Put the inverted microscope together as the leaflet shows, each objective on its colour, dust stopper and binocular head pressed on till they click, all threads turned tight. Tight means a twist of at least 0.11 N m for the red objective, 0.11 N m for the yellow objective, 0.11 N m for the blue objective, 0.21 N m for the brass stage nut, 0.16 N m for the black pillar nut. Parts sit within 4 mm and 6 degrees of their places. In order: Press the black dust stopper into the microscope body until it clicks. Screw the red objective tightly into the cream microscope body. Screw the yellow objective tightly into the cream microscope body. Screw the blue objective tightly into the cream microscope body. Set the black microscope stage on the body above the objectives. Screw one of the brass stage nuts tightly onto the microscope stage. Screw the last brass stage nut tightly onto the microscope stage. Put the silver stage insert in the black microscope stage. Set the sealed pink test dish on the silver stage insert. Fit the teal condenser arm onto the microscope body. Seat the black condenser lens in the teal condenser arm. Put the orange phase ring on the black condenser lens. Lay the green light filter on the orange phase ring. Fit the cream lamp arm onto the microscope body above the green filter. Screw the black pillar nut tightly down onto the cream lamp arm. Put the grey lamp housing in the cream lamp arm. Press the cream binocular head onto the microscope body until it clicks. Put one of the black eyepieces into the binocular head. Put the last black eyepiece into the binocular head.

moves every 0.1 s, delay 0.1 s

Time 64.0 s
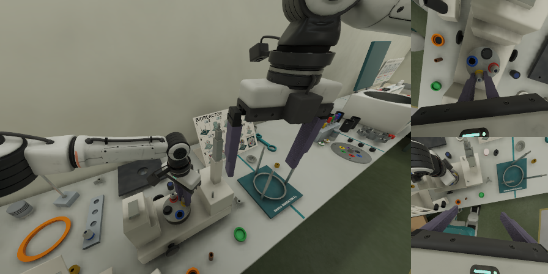C536 R528554297500600500599500516128e600500282 L478624319499600500417500556024e415538284 E491535

L501503500500458500500
L500501500500449500500e500497499
L500500500500448500500
L500500500500448500500
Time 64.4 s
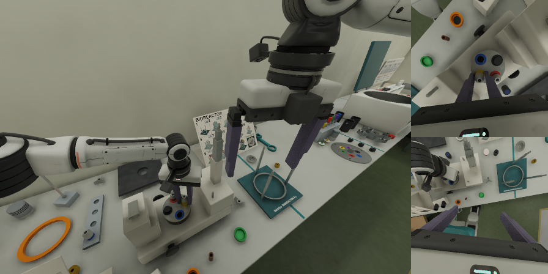C536 R528555297500600500599500516128e600500282 L479625319500600499400500498031e415539284 E491535

L500500500500448500500
L500500500500448500500e500496499
L500500500500448500500
L500499500500448500500
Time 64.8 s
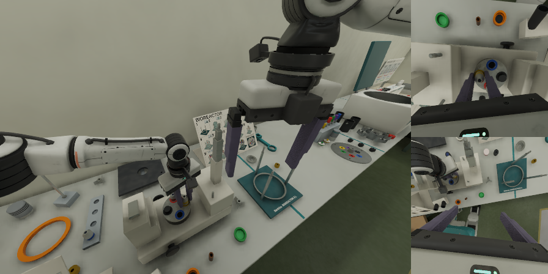C536 R528555297500600500599500516128e600500282 L479625319501600499432500427031e415538284 E491535

L500500500500448500500
L500501500500448501500e501497500
L500500500500447500500
L500500500500447500500e500498500
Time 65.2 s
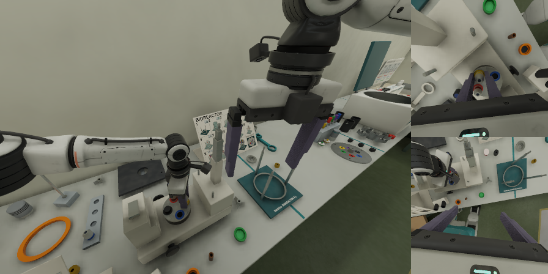C536 R528555297500600500599500516128e600500282 L479625319501600500505500400031e415538284 E491535

L500500500500448500500
L500500500500448500500e503497501
L500500500499448500500
L500500500500448500500
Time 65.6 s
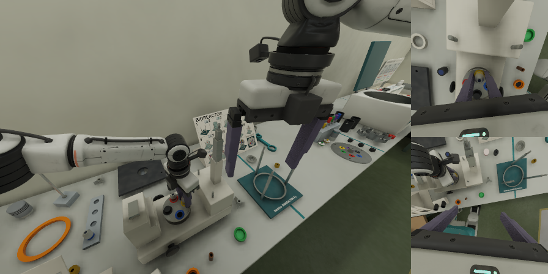C536 R528554297500600500599500516128e600500282 L479625319500600501576500435031e415536284 E491535

L500500500500448500500e501495500
L500500500500448500500
L500500500500448500500
L500500500500448500500
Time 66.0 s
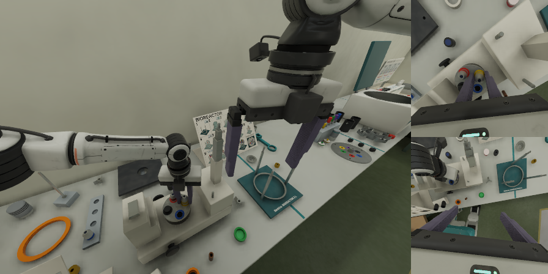C536 R528554297500600500599500516128e600500282 L479625319500600501598500519031e416535284 E491535

L500500500500448500500e501496500
L500500500500448500500
L500500500500448500500
L500500500500447500500e501497500
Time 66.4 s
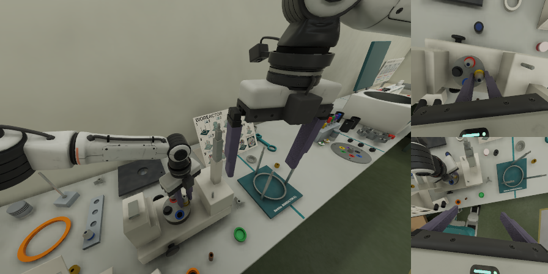C536 R528555297500600500599500516128e600500282 L479625319499600500563500578031e416535284 E491535

L500500500501451500486
L500500500501470500500
L500500500500494499500
L500500500500522499500
